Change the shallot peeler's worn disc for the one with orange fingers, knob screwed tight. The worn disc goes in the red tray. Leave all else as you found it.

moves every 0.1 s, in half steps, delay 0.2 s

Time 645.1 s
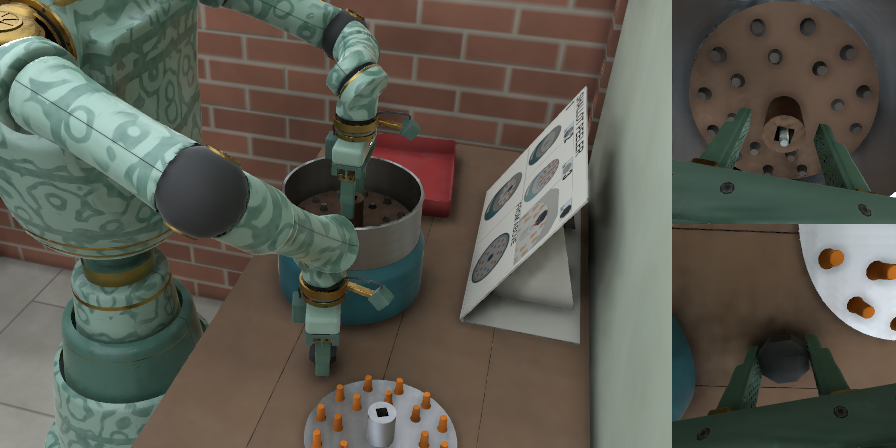C534 R497697449500600499499499400042e467595405 L507662502499600500475499403062e503614574

L500516500
hold
R498502499
L500500500500500500460
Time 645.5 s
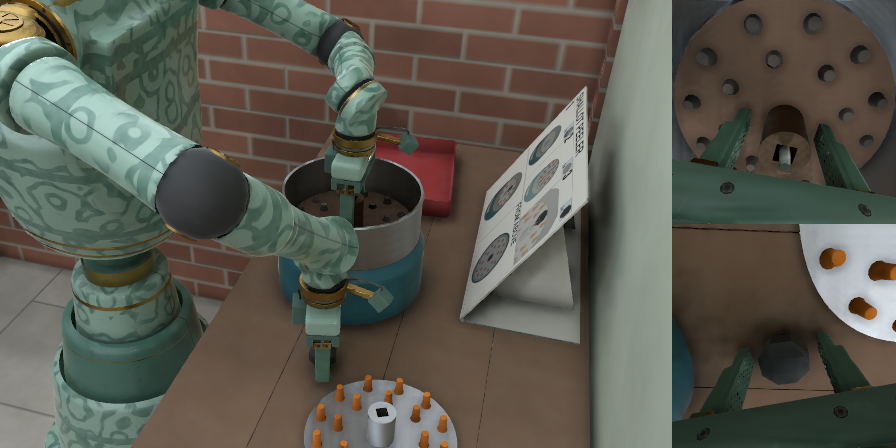C534 R497698449500600500499500400062e467595405 L507667502499600499475499403062e501618575

L500500500500500500460
L500502500500500500460
hold
R500498500
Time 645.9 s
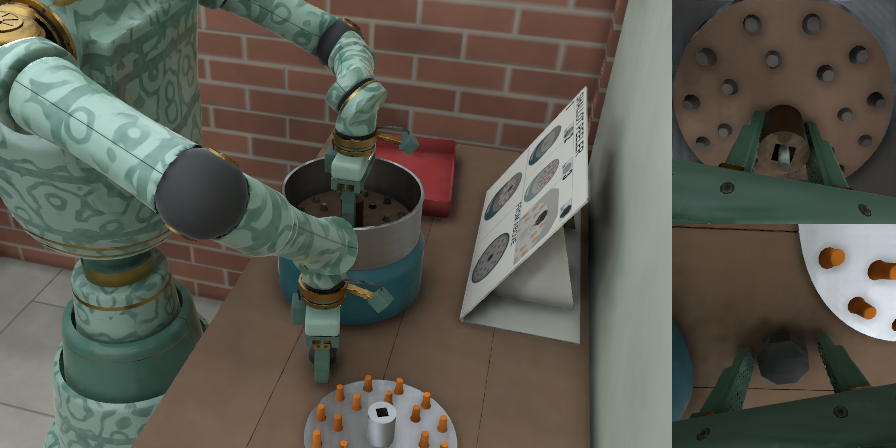C534 R497698449500600500499500400062e467595405 L507667502499600499475499403037e501618575

R500478500
R501454498500502500500
R510442482500510500500
R522440464500520500500
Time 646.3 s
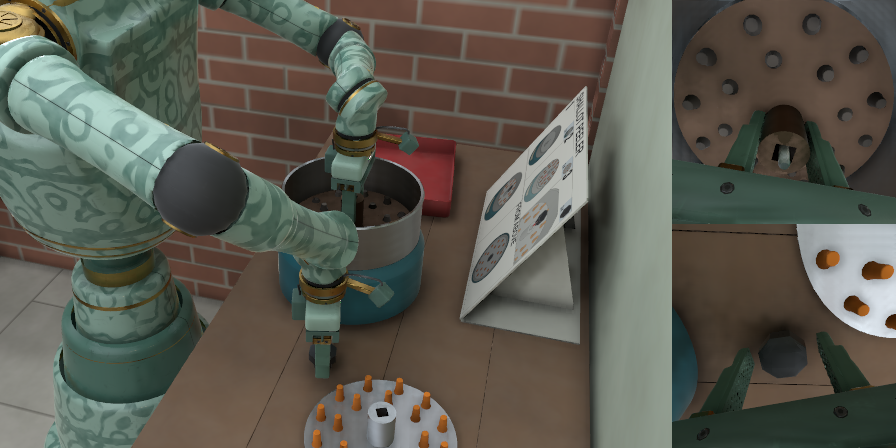C534 R497694449500600500499500400062e467593404 L507667502499600499475499403037e501618575

R530456452500528500500
R536476444500532500500
R539486441500534500500
R539488441500534500500
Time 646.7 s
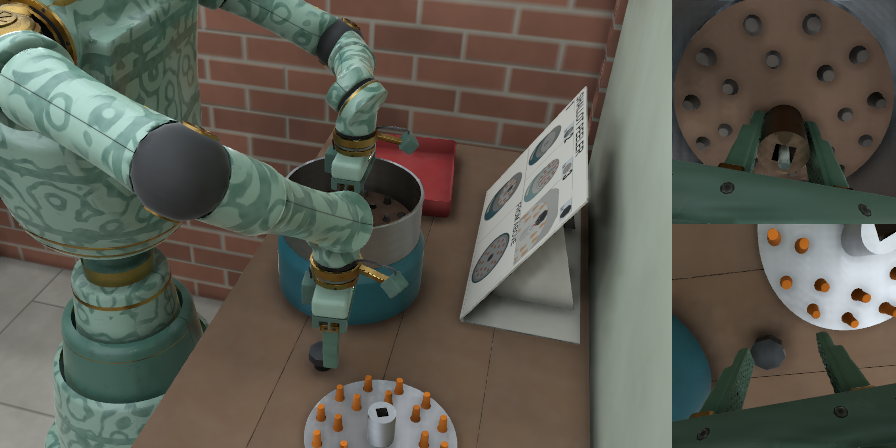C534 R502683440500600500482500402062e464585399 L507667502499600499475499403038e501618575

R537488440500534500500
R537488440500534500500
R536488441498532499500
R534490447498530499500
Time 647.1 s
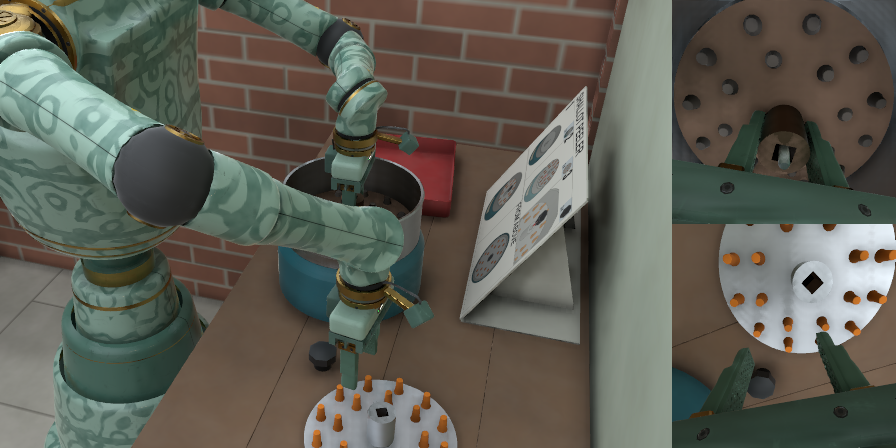C534 R511679427500600500457500410062e461584395 L507667502499600499475499403038e501618575

R527492458500524500500
R519496471500518500500
R511498483
R504500495498502499500
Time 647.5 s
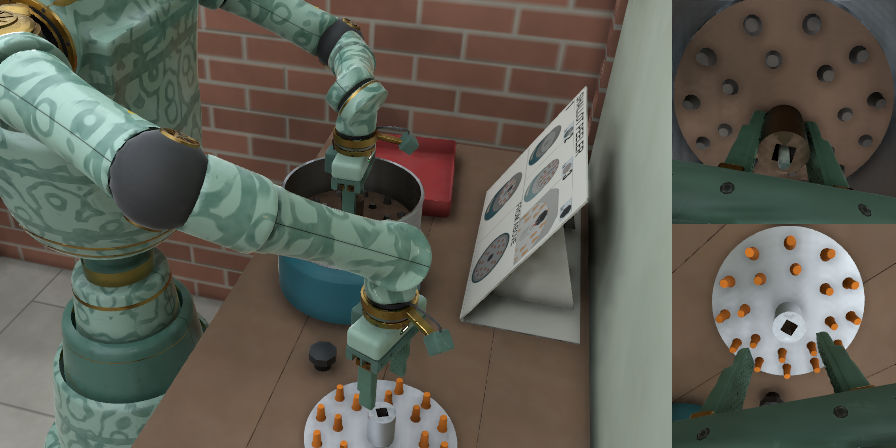C534 R518677416500600500439500421062e460585394 L507667502499600499475499403038e501618575

hold
hold
hold
hold
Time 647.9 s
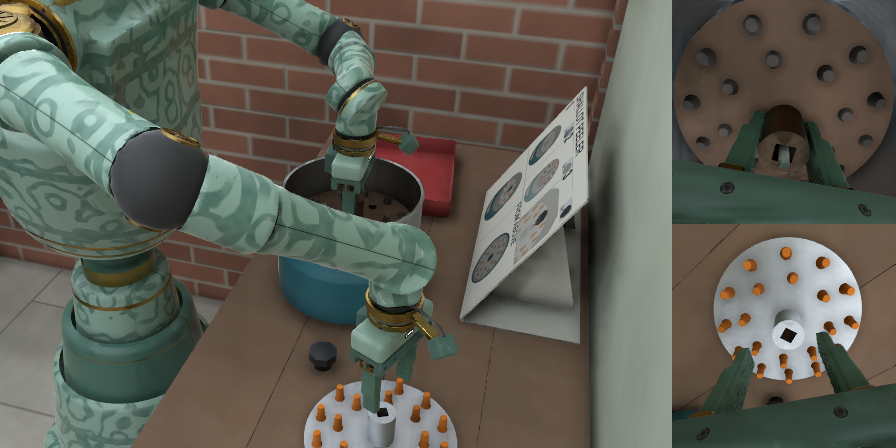C534 R519677415500600499437500422062e461585394 L507667502499600499475499403038e501618575

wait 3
R494530500 L497474500
R491558498 L497444500
R491566498 L498420499
R494560500 L500412503e526438501
R497556500 L505412522e520440517
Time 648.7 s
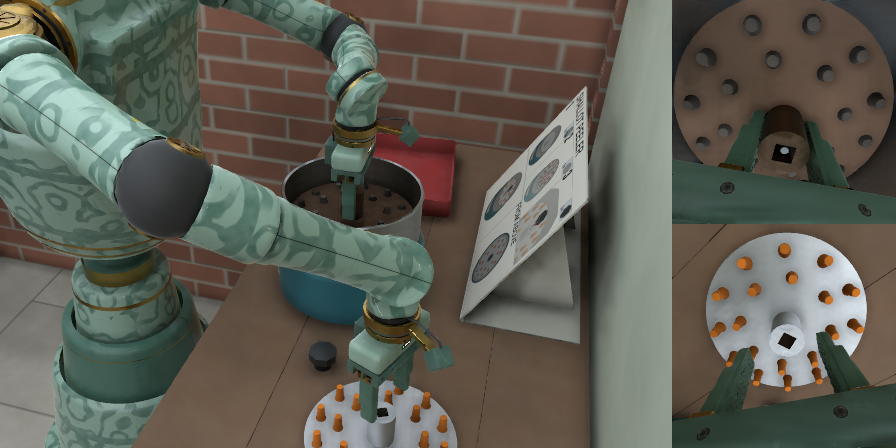C534 R518683415500600499437500422062e461589395 L507661502499600499475499403038e503614575

R499546502500500500500 L512424544
R497528500 L521454572
R500508500501500498460 L527484593
R500500500501500498460 L528498604e467500595
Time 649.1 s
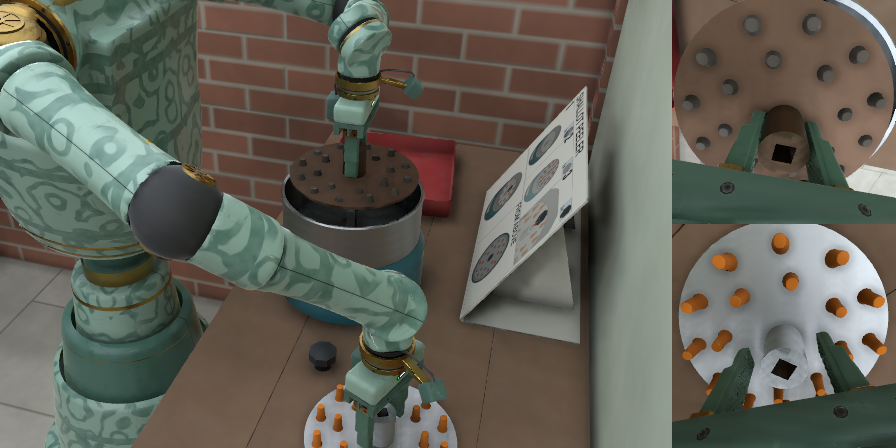C534 R517695414500600499437499423062e462597399 L508643507499600499475499403038e508601579

R499500502500500500463 L529500605
L528500604
L528498604
L528498604
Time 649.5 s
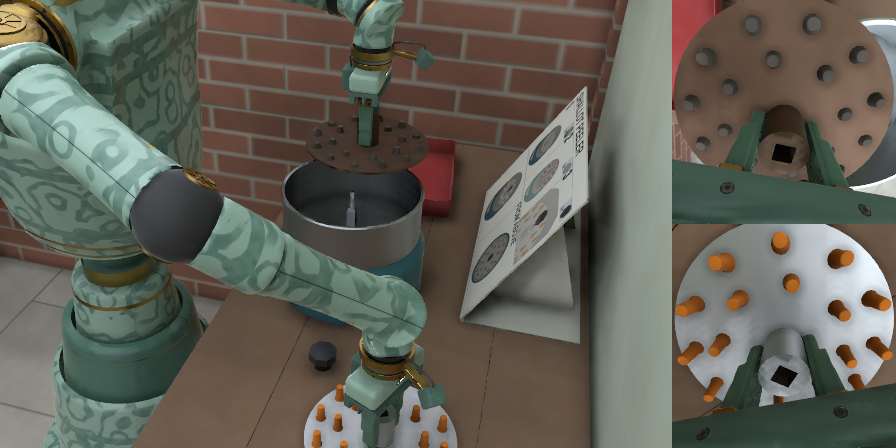C534 R517696414500600500437500423038e462598399 L513642526499600499475499403038e501600599

L529500602
L529502602e447490560
L529504602
L526520597
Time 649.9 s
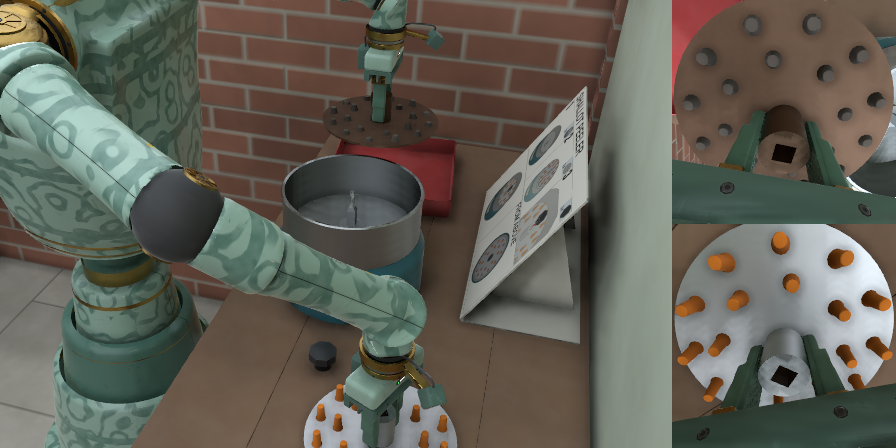C534 R517696414500600500437500423038e462598399 L521642551499600499475499403038e490597616

L524538590
L520560576
L515578560
L511588549
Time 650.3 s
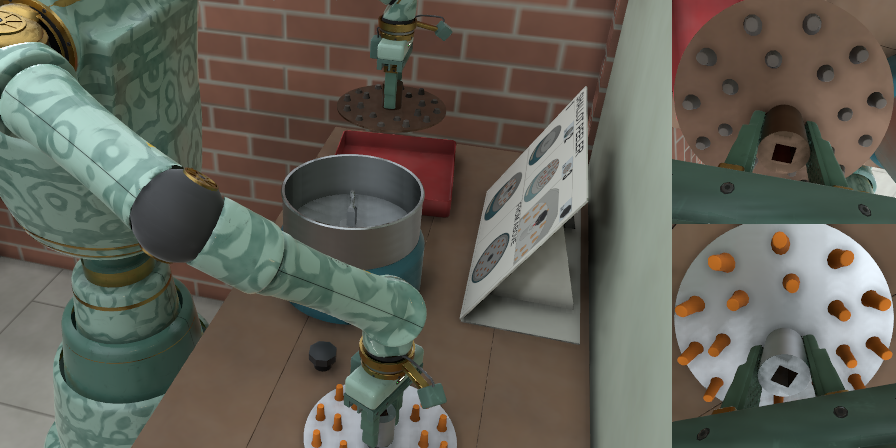C534 R517696415500600500437500422038e462598399 L527647573499600499475499403038e479595627

L509594542
L509592536500500500500
L507588535
L507568529
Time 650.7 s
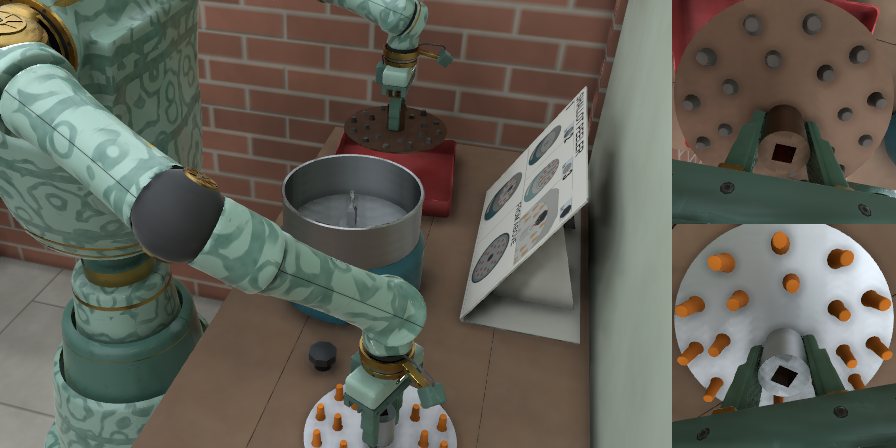C534 R517696415500600500437500422038e462598399 L531666585499600500475499403038e474599629

L505548519
L501524508
hold
hold
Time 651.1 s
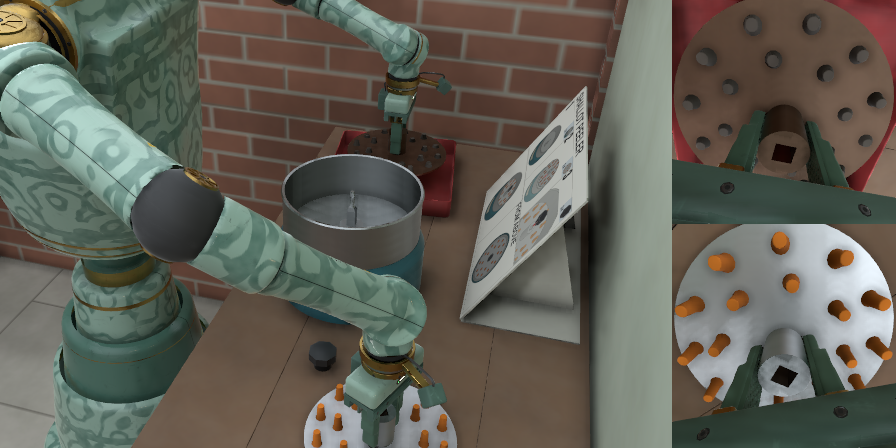C534 R517696415500600500437500422038e462598399 L533682592499600500474499403038e473605627

hold
hold
hold
R498474499 L498520499
R498444499 L501542498
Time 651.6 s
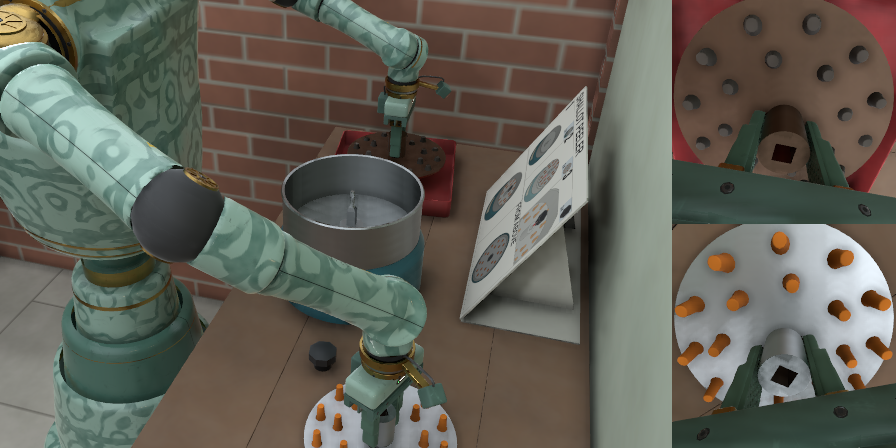C534 R517696415500600500437500422038e462598399 L532683592499600500474500403038e473605627

R500418503 L500546500
R498400509500502500500 L497542500
R495396522500506500500 L497534500
R493402536500510500500 L497524500
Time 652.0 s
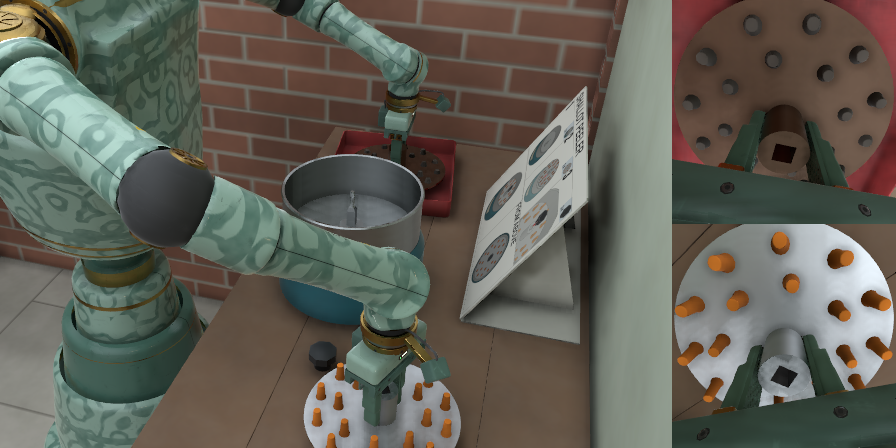C534 R518683415500600500437500423038e461590396 L533692592499600500474499403038e474609624

R494406545500510500500 L497512500
R495406550500510500500
R493408552500512500500 L497502500
R492410556500512500500
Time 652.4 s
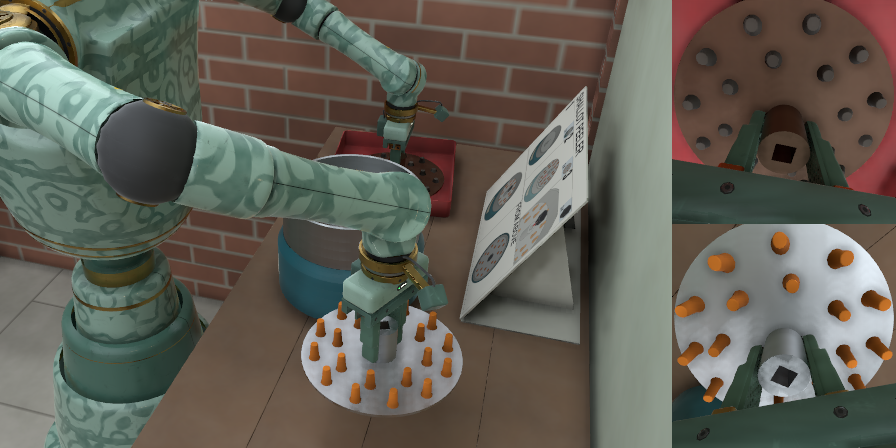C534 R517661423501600500431500427038e459577393 L533696592500600500474500403038e474612623

R490422568500512500500
R490436580500514500500
R490462593502512501500
R489484600502512501500
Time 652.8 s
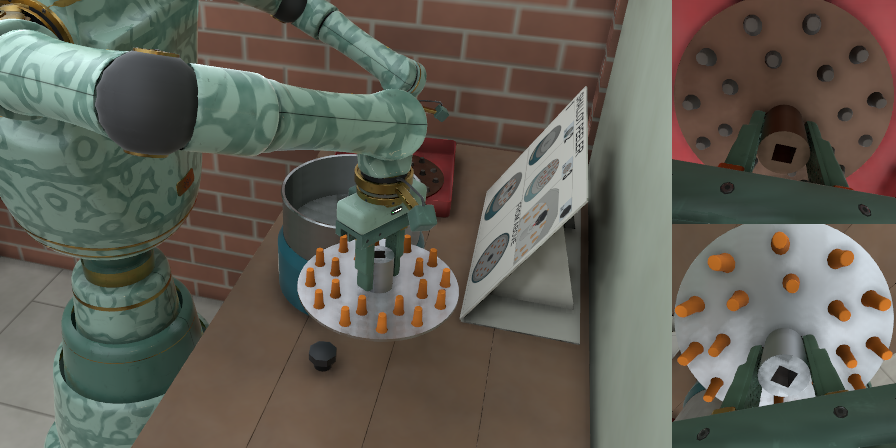C534 R515645434501600499425500434038e460566395 L533696592500600500474500403038e474612623

R488498602500512500500
R486500603500512500500
R486500603500510500500
R486500603501510498500 L498502499499498502500
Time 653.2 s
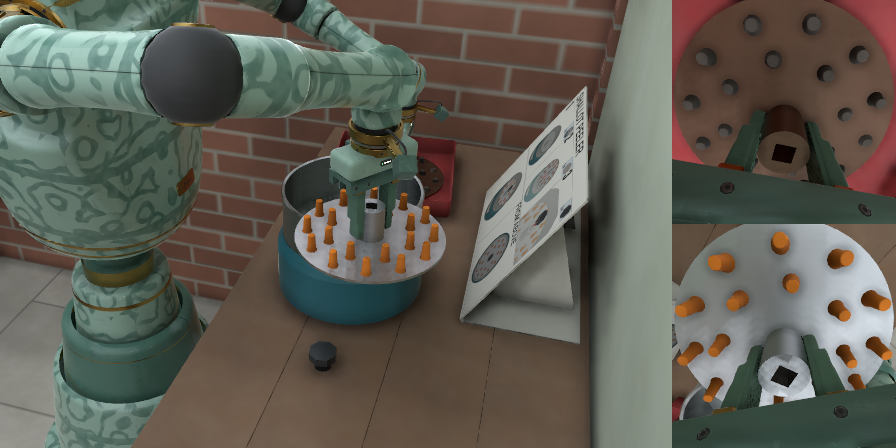C534 R513641459500600499418499443038e468564405 L533696592500600500474500403038e474612623

R488502602501512498500
R488502602501512498500
R487502599500510500500
R488500592500508500500
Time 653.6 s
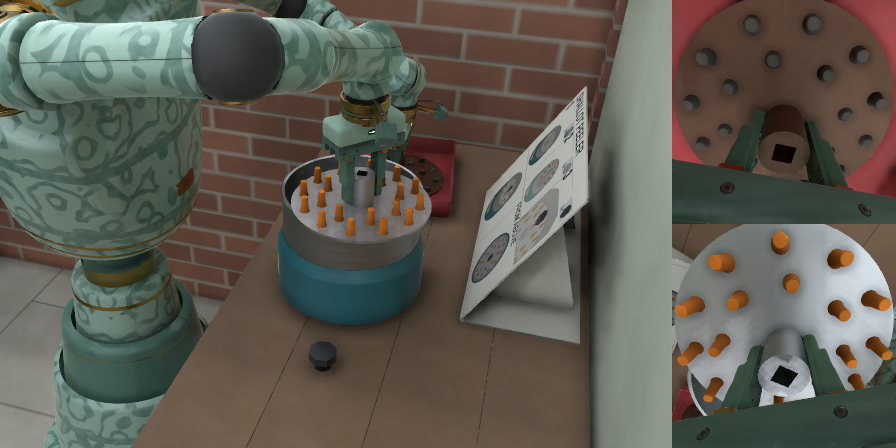C534 R511641479500600499414500449038e475565420 L533696592500600500475500403038e474612623

R491500573503508500500
R492500550503506500500
R497498526
hold
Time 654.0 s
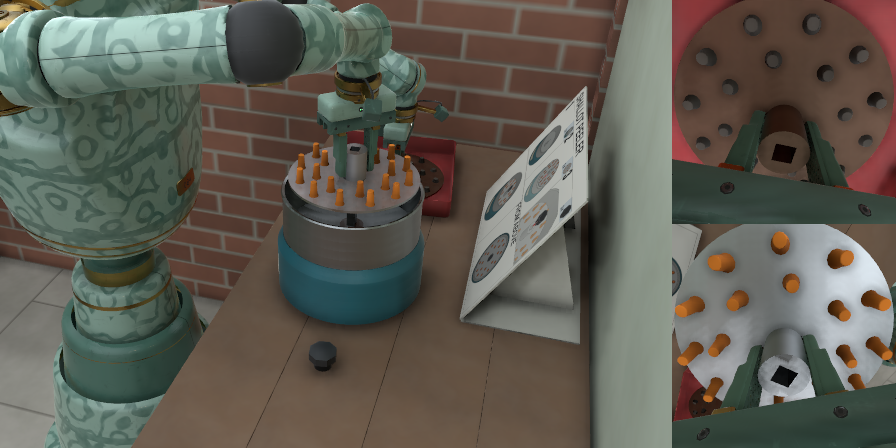C534 R508642500500600499410500457038e480567436 L533696592500600500475500403038e474612623

hold
hold
hold
L500498500500500500500
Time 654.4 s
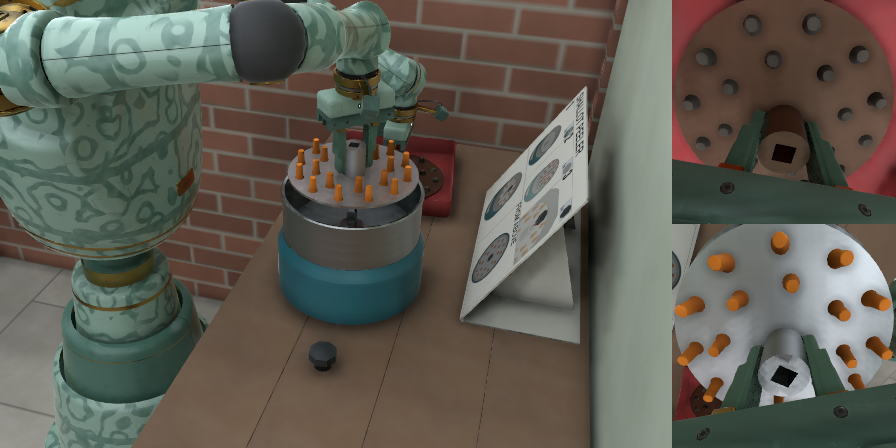C534 R508642502500600500410500457038e480568439 L533696592500600500475500403038e474612623

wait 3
R498524499 L497498500500500500525
R498550499 L497502500
R498558499
R500554500 L500498500
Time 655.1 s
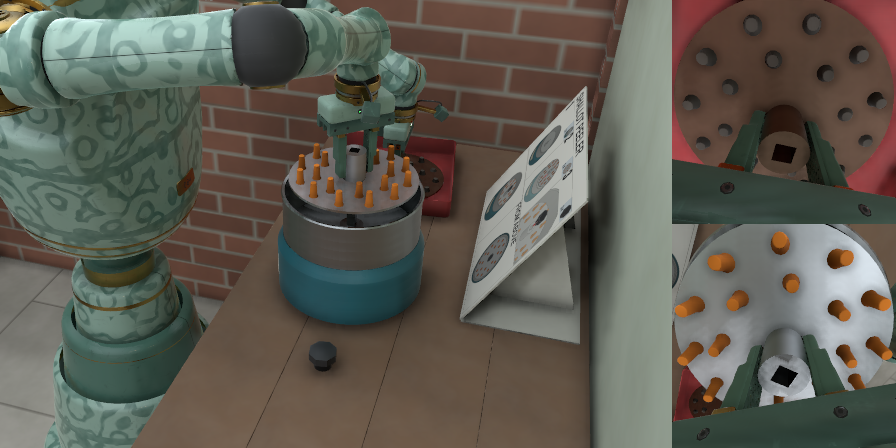C534 R508646502500600500410500457038e481569439 L533696592500600500475500403038e474612623

R499542502 L498480499499500502500
R497530500 L497456500
R497524500 L494434500
R498522499 L489418504
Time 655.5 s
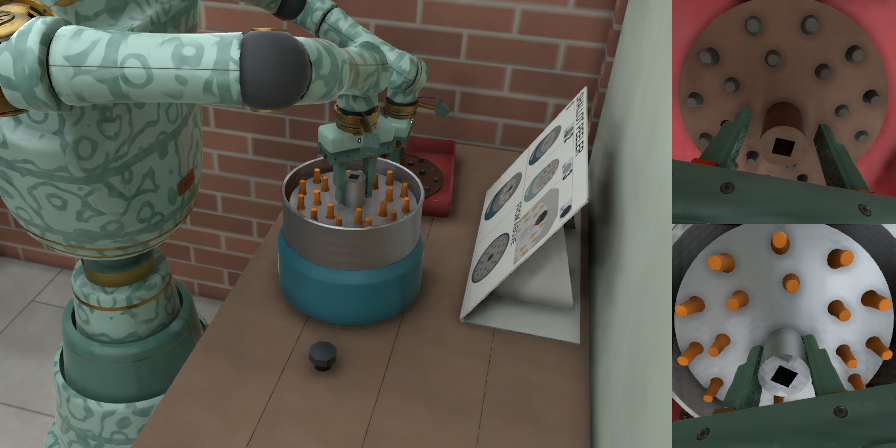C534 R509657502500600500410500457038e481576441 L533693592499600500475499403063e474611623

R500524500 L476416506500502500500
R500524500 L464418509
R500522500 L458422512
R500520500 L460430511
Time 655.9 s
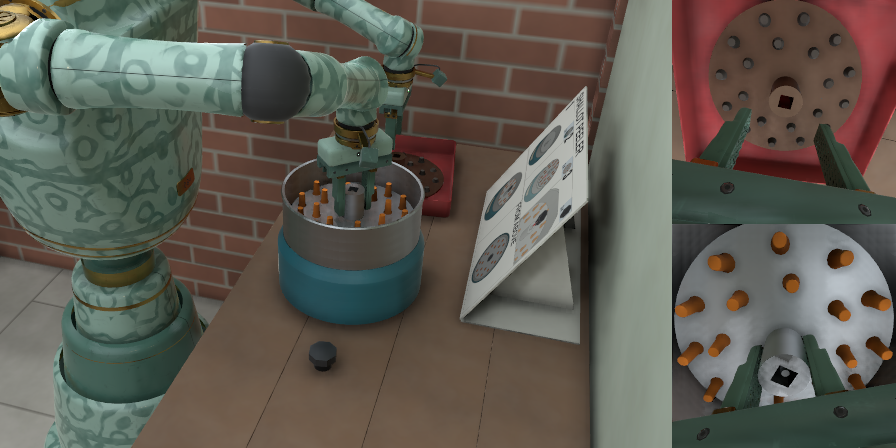C534 R508663502499600500410499457038e481580441 L529675593500600500474500403063e472601630

R500512500 L468446507
L476464506
L489484504
R500502500498502499500 L497496500
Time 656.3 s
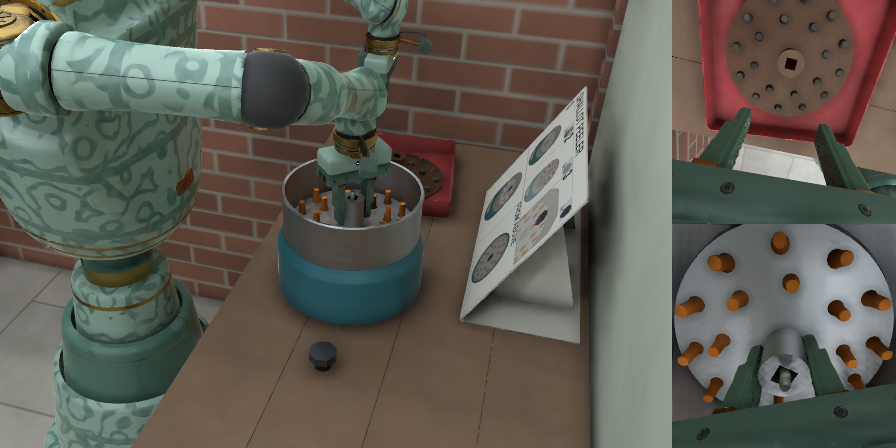C534 R508666502500600500410500457038e481583442 L522662594500600500475500403063e465588636

hold
hold
R500498500500500500500
hold
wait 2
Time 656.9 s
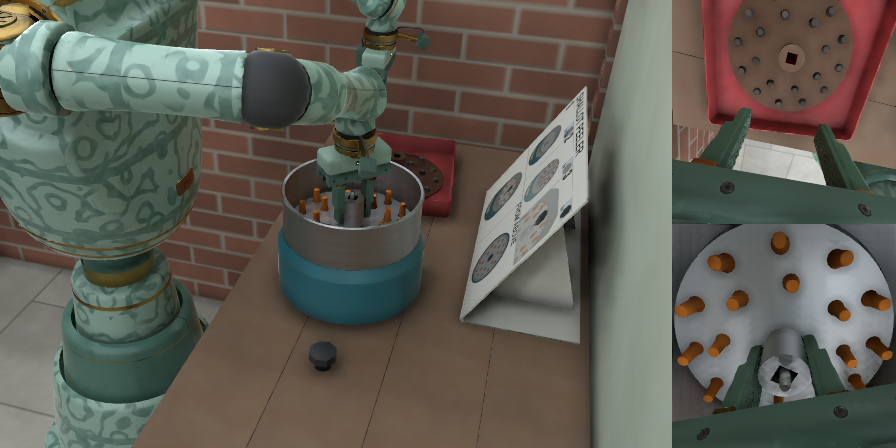C534 R508666502500600500409500458038e481583442 L521659595499600499475499403063e464586636

R500502500500500500524
hold
hold
hold
hold
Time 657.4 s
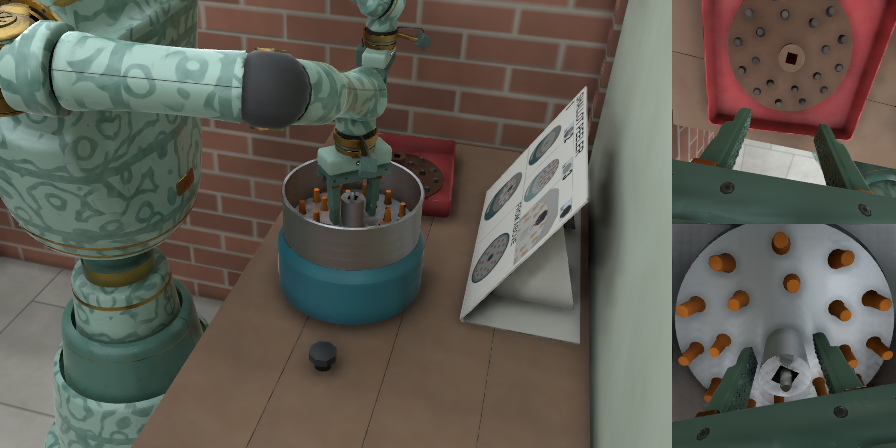C534 R509666502500600500410500457062e481583442 L521659595499600499475499403063e464586636

hold
R497500500
R497482500
R498456499
R500430494
R497414487500498500500
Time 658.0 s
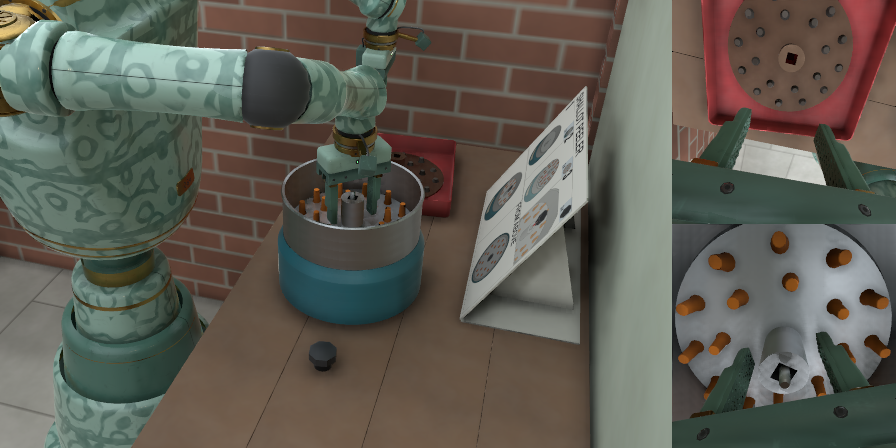C534 R508665502500600500409500458062e481582442 L521659595499600499475499403063e464586636

R491432458500490500500
R484462426499482502500
R479486404499480502500
R478498398500480500500
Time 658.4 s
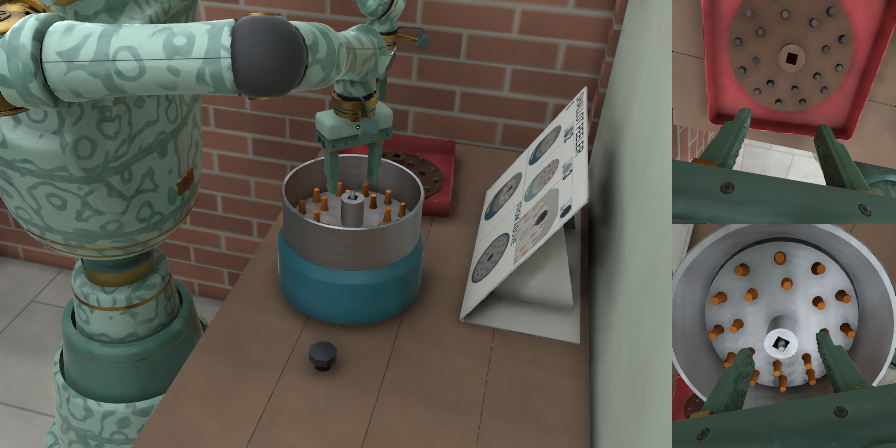C534 R508648498501600500411501455062e480570435 L521659595499600499475499403063e464586636

R477504397499478502500
R477506397499476502500
R478512398499476502500
R480522400499476502500
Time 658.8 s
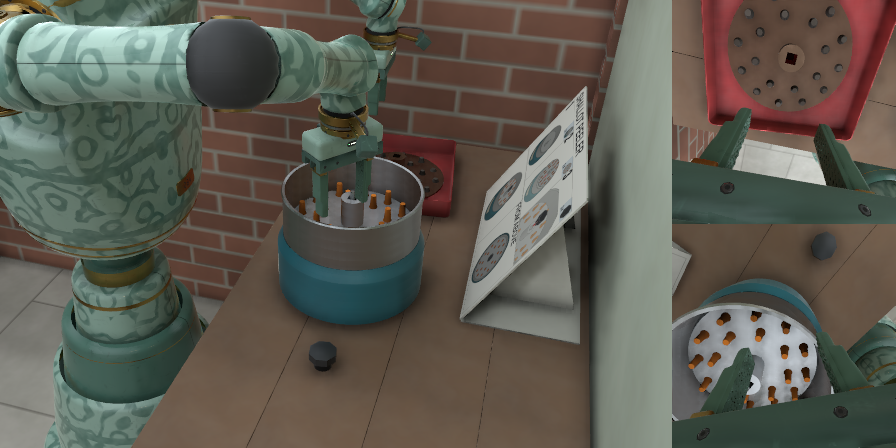C534 R503646476501600500419501441062e474566416 L521659595499600499475499403063e464586636

R481546414499474502500
R484570432499472502500
R489588457500472500500
R495598481500476500500
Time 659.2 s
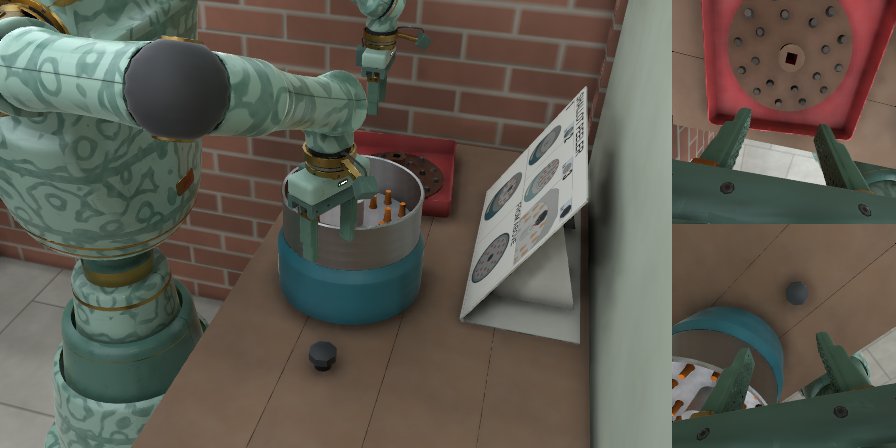C534 R498651455500600500432500427062e464566400 L521659595499600499475499403063e464586636

R498600493498482499500
R498596499498488499500
R500580500
R500558500
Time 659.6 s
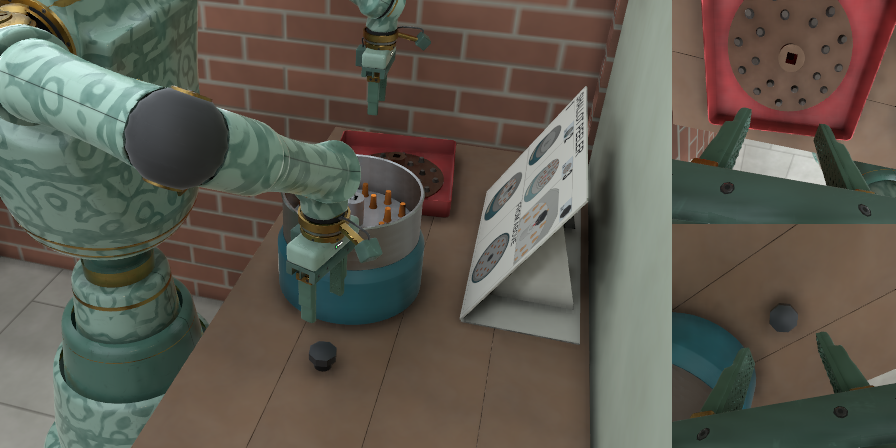C534 R497672449500600500447500415062e465578399 L521659595499600499475499403063e464586636

R499532502
hold
hold
R500518500
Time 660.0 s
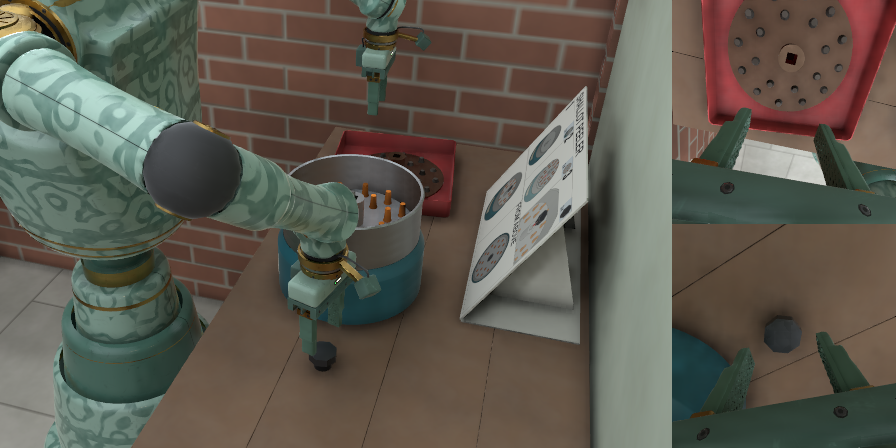C534 R497685449500600499449499414062e466586401 L521659595499600499475499403063e464586636

R500536500
R500542500
R499540502
R499536502
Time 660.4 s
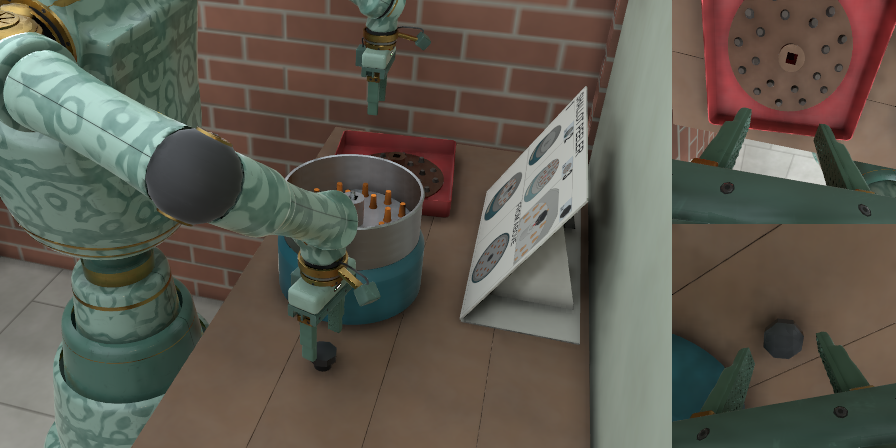C534 R497689449500600499449499414062e466589402 L521659595499600499475499403063e464586636

R500532500
R500518500
R500506500
hold
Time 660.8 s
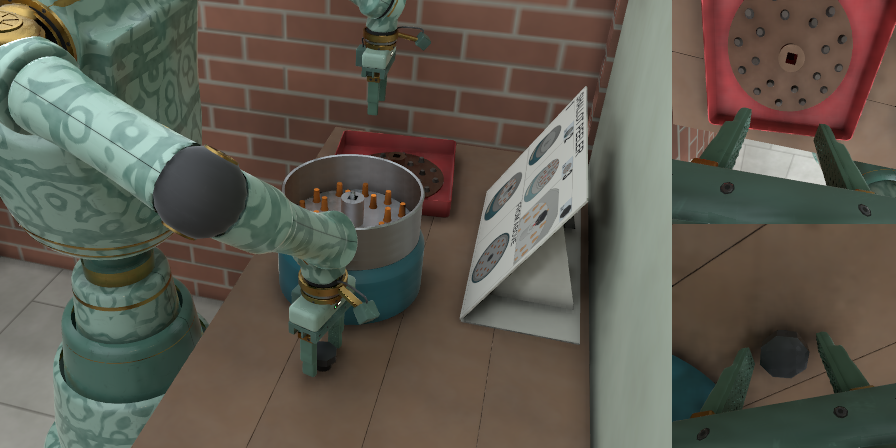C534 R497697449500600499449499414062e467595405 L521659595499600499475499403063e464586636

R499502502500500500470
hold
hold
hold
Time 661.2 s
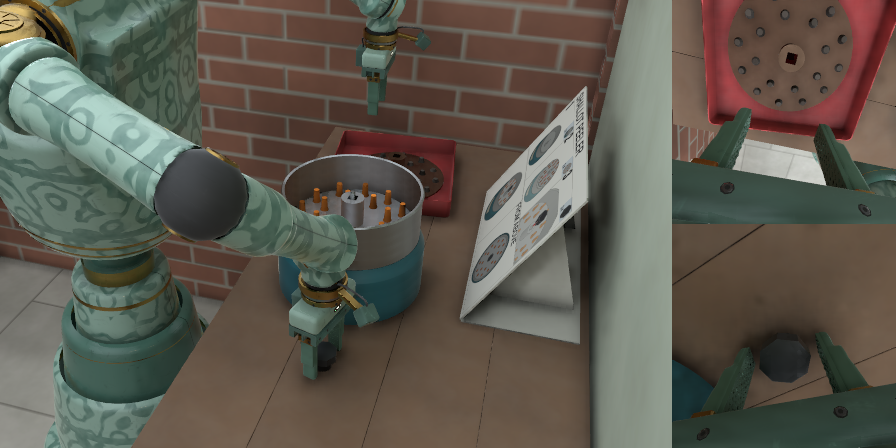C534 R497697449500600499449499414060e467595405 L521659595499600499475499403063e464586636

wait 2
R498474499
R500446497
R500424500
R500410500502498501500
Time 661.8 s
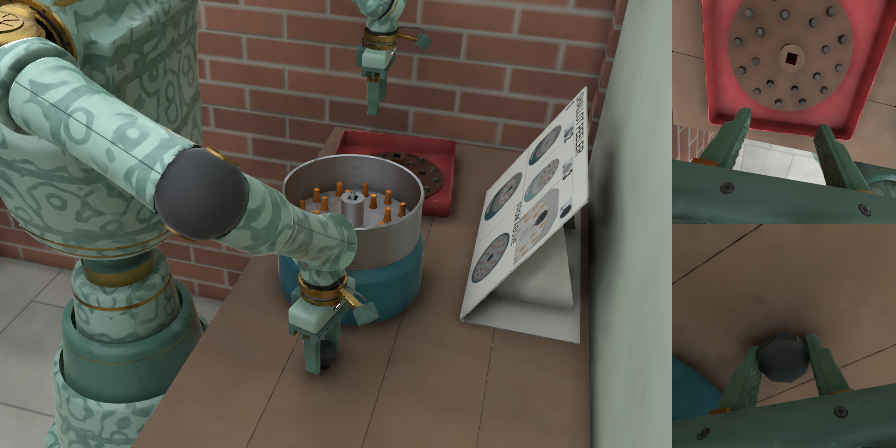C534 R497695449500600499449499414042e467594404 L521659595499600499475499403063e464586636

R498402499500494500500
R498402499499490502500
R499402502499486502500
R501402508499482502500
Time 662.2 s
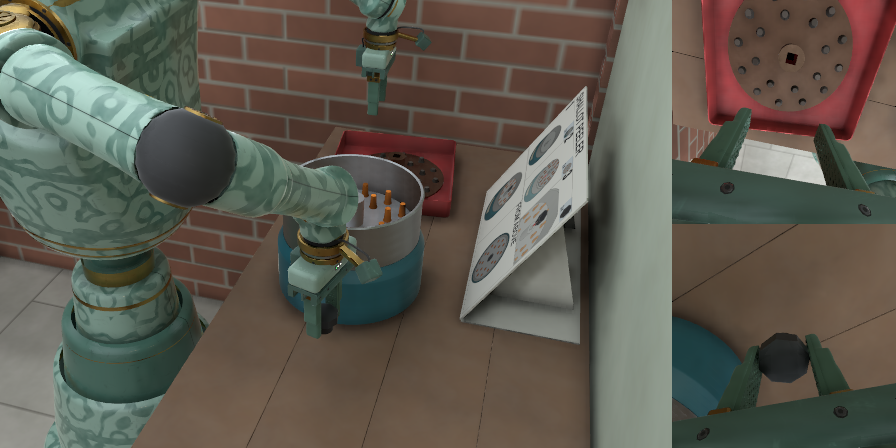C534 R497676449501600500451500413042e465580399 L521659595499600499475499403063e464586636

R504408524500480503500
R508418543500478503500
R513440566500478500500
R517460585500480500500
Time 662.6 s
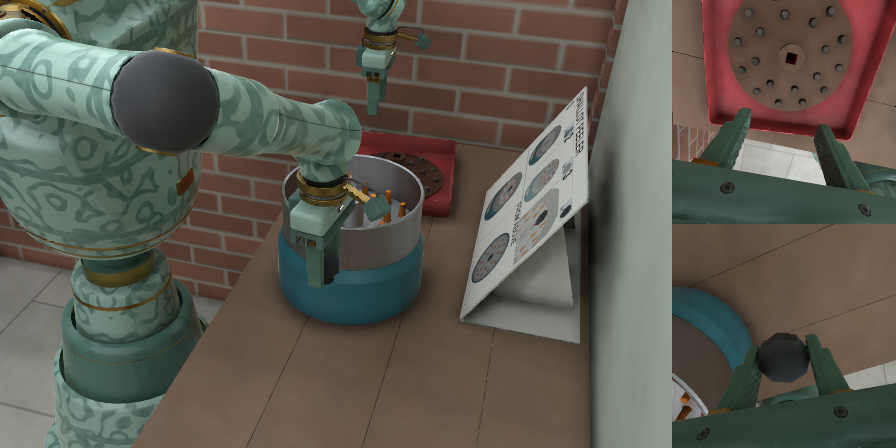C534 R498654452500600500462500408042e463565398 L521659595499600499475499403063e464586636

R520482595500480500500
R520498598500482500500
R520504598500484500500
R518506596501484498500
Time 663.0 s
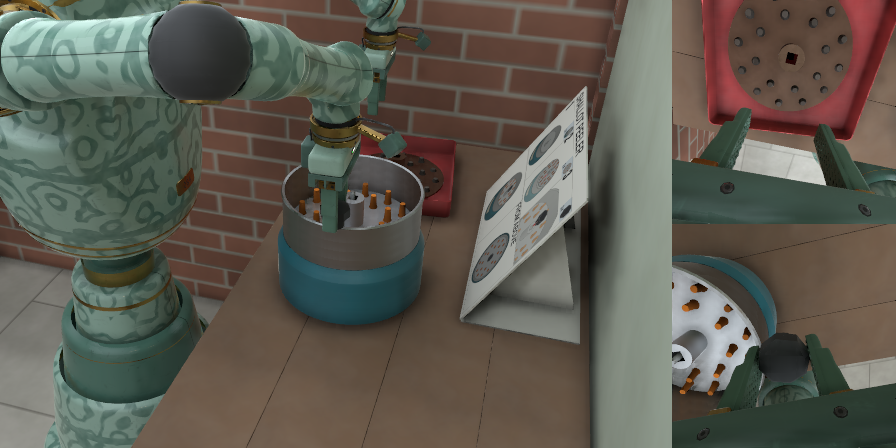C534 R501644469500600499478499403042e470560412 L521659595499600500475499403063e464586636

R518506594503484500500
R516506587501486498500
R513506568501490498500
R510504547501492498500
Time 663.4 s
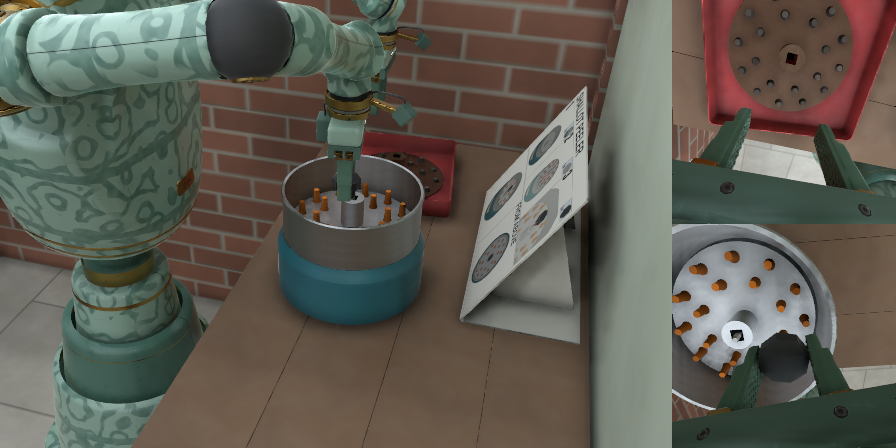C534 R506644491499600499490499400042e478563431 L521659595499600500475499403063e464586636

R505502525
R502502507
hold
hold
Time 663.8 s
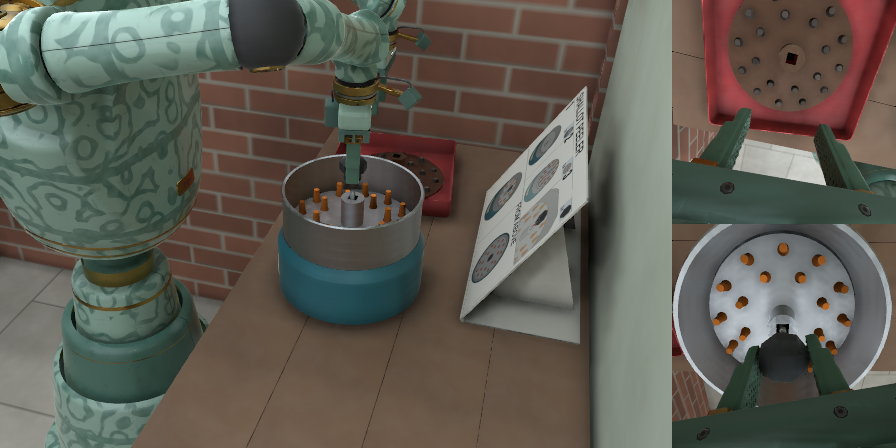C534 R508645502500600499496499400042e480565441 L521659595499600499475499403063e464586636

hold
hold
R498502499
hold
R500502497
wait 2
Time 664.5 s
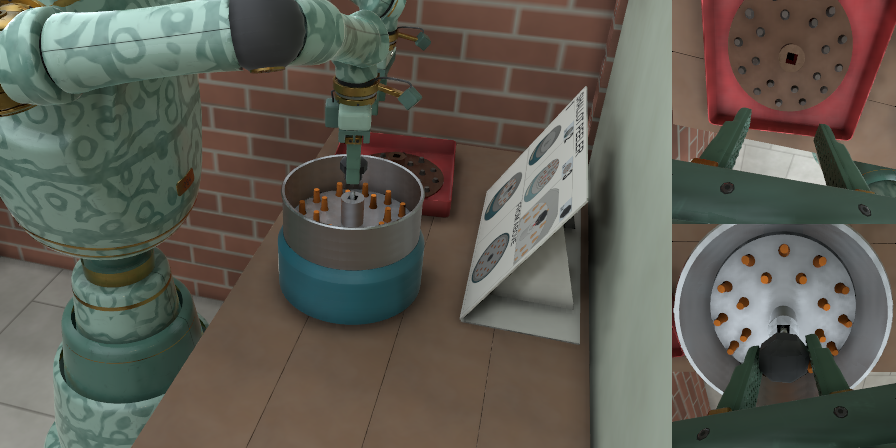C534 R508645502500600499496499400042e480565441 L521659595499600499475499403063e464586636

hold
R499516502
R499532502
R499532502
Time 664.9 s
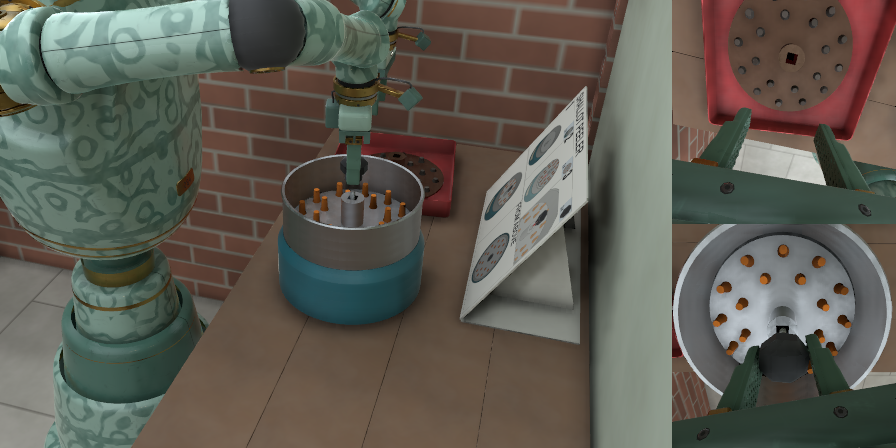C534 R508646502500600499496499400042e480565441 L521659595499600499475499403063e464586636

R499524502
R497520500
R498518499
R500512500
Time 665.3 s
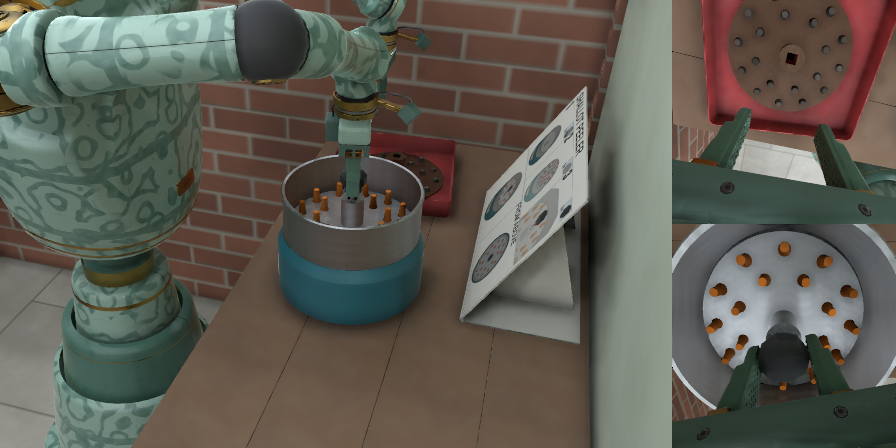C534 R508652502500600499496499400042e481569442 L521659595499600499475499403063e464586636

hold
hold
R500504500500544500500
R500504500500590500500
R500504500501606498500
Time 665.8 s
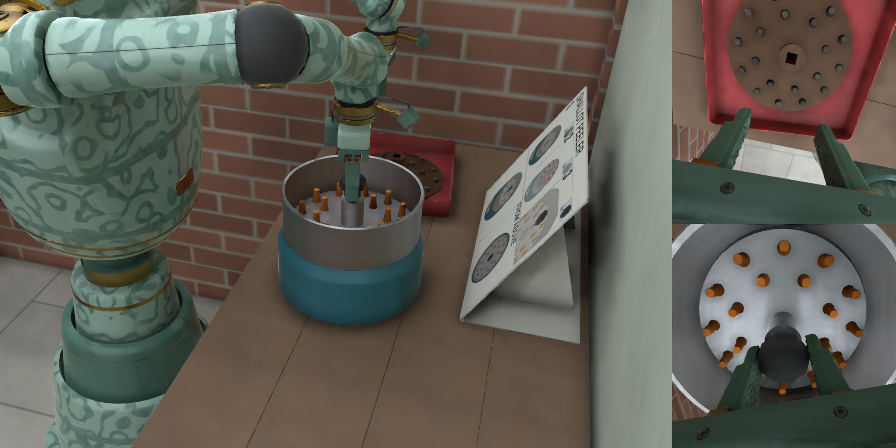C534 R508653502500600499496499400042e481570442 L521659595499600499475499403063e464586636

R500504500501608498500
R500504500500606500500
R500504500500606500500
R500504500501608498500
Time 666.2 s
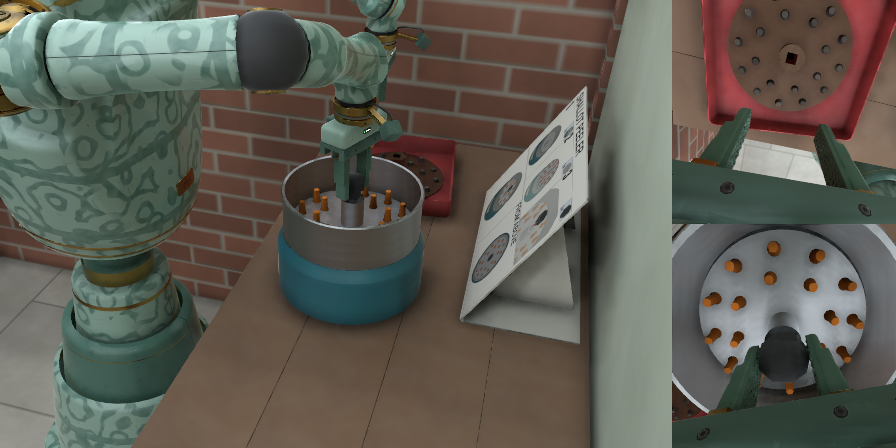C534 R508653502500600499429500429042e481572441 L521659595499600499475499403063e464586636

R500504500500608497500
R500504500498606499500
R498504499498608499500
R498504499498608499500e499520492
